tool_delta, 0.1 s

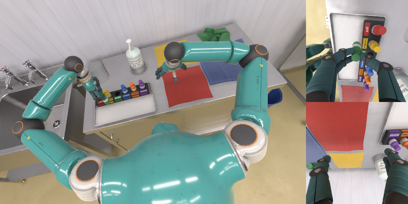R -11 586 523, -8 90 42, -98 0 -19, 126, tips 0 -75 146, 12 74 147, -12 74 147. L -404 621 450, 1 100 1, -19 0 98, 12, tips 0 15 145, 12 -13 146, -12 -16 147. Base. Camera 1665, -15 85 51, 98 18 0

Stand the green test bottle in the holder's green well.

R500500500 L470503499500500500488t500492497i500506498m500509497 B500500500
